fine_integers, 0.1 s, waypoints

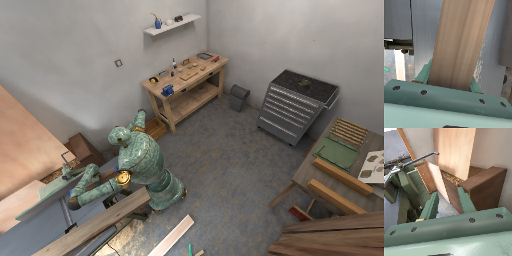R 528 -334 902, 94 30 -14, 30 -95 -1, 42. L 446 172 921, 25 16 -95, 55 -84 0, 55. Base. Camera -526 711 2236, 7 -65 -75, -100 -1 -8
52763,-33351,90198,-22084,-3265,-19067,4233,44562,17220,92125,-28972,-8640,-4441,5490,0,0,0

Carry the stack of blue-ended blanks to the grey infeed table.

48540,-29694,84589,-21086,-4218,-18772,4233,46725,23868,89302,-28695,-9258,-4424,4479,-26,-53,6
